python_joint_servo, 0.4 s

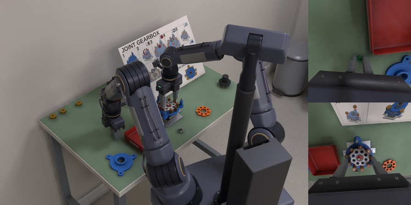R joints -30 40 3 86 -21 66 22, 458 8 102, 0 0 -100, 36 -93 0, 67. L joints -20 30 -33 108 -6 43 -85, 434 266 14, 0 0 -100, -99 -17 0, 17. Torso joints 460. Base. Camera -775 595 1282, 69 -29 -66, -39 -92 0
right.servo_j([-0.524, 0.698, 0.058, 1.509, -0.363, 1.156, 0.385])
right.gripper.move(0.067)
left.servo_j([-0.348, 0.521, -0.575, 1.883, -0.102, 0.753, -1.487])
left.gripper.move(0.017)
torso.move(0.460)
base.move(0.000, 0.000, 0.000)

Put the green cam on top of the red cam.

right.servo_j([-0.528, 0.678, 0.060, 1.505, -0.358, 1.180, 0.385])
left.servo_j([-0.370, 0.504, -0.584, 1.874, -0.107, 0.786, -1.460])
left.gripper.move(0.000)
